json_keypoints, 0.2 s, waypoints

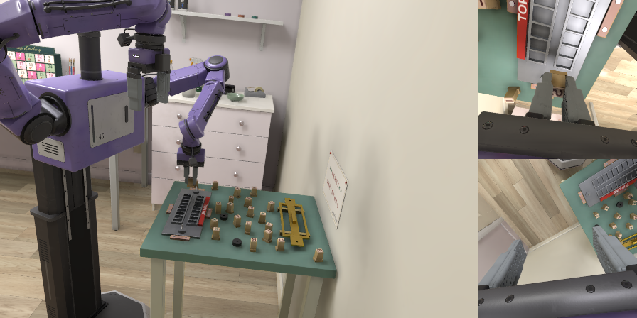R 391 -164 453, 0 0 -100, 0 100 0, 94. L 319 181 87, -6 16 -99, -92 -40 -1, 18. Base. Camera 906 -857 666, -34 86 -38, 91 40 10
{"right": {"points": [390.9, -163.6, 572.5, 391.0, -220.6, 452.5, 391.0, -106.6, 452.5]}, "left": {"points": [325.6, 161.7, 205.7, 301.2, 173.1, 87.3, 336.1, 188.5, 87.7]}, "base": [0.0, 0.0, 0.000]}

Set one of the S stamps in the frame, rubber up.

{"right": {"points": [391.2, -163.4, 571.7, 391.2, -220.4, 451.7, 391.3, -106.4, 451.7]}, "left": {"points": [316.5, 156.0, 202.6, 299.6, 171.5, 84.4, 318.2, 178.7, 84.4]}, "base": [0.0, 0.0, 0.001]}
